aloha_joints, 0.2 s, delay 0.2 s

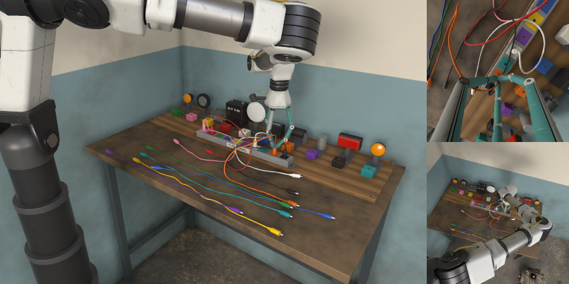R joints 38 77 -62 93 77 -68 45, 448 -576 74, 1 0 -100, 88 -47 1, 1, tips 0 -6 199, 5 3 199, -8 4 199. Torso joints 496. Base. Camera -589 -516 608, 88 13 -46, 14 -99 -1
[0.668, 1.336, -1.076, 1.625, 1.343, -1.190, 0.777, 0.01, 0.000, -0.006, 0.199, 0.005, 0.003, 0.199, -0.008, 0.004, 0.199, 0.496, 0.000, 0.000, 0.000]

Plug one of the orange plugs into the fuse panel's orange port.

[0.672, 1.337, -1.073, 1.626, 1.353, -1.204, 0.773, 0.00, 0.000, 0.003, 0.197, -0.006, -0.004, 0.195, 0.004, -0.002, 0.196, 0.495, 0.000, 0.000, 0.000]
